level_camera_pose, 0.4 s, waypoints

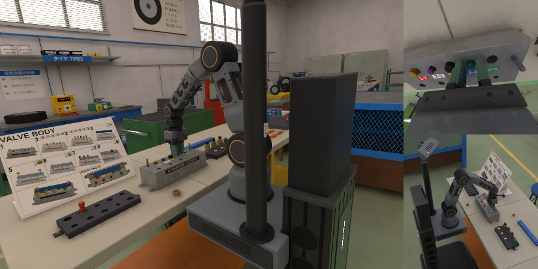R -135 319 987, -1 100 1, 67 0 74, 24. Base. Camera 1262, -2 24 97, 100 7 0
R466580497499600501567500574024 B500500500

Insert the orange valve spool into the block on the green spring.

R462571492499600501567500574030
